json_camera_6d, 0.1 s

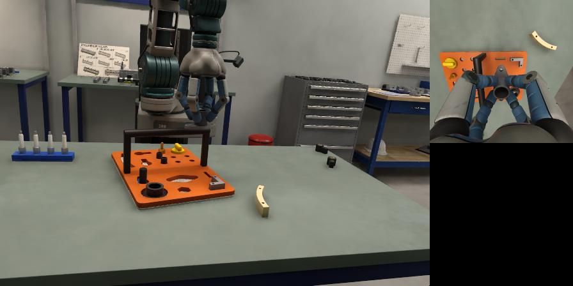R -35 -72 801, -7 97 25, -32 21 -92, 27, tips 0 -23 156, 24 0 157, 0 23 157, -22 0 157. Base. Camera 347, 9 -95 -29
{"arm": {"position": [-0.035, -0.072, 0.801], "rotation": [0.944, 0.141, -0.297, -0.322, 0.213, -0.922], "gripper": 0.027, "thumb": [0.000, -0.023, 0.156], "index": [0.024, 0.000, 0.157], "middle": [0.000, 0.023, 0.157], "ring": [-0.022, 0.000, 0.157]}, "base": [0.000, 0.000, 0.000]}

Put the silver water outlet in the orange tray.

{"arm": {"position": [-0.058, -0.022, 0.783], "rotation": [0.946, 0.162, -0.282, -0.314, 0.229, -0.921], "gripper": 0.012, "thumb": [0.000, -0.011, 0.150], "index": [0.001, 0.000, 0.146], "middle": [0.000, 0.003, 0.146], "ring": [0.000, 0.000, 0.145]}, "base": [0.000, 0.000, 0.000]}
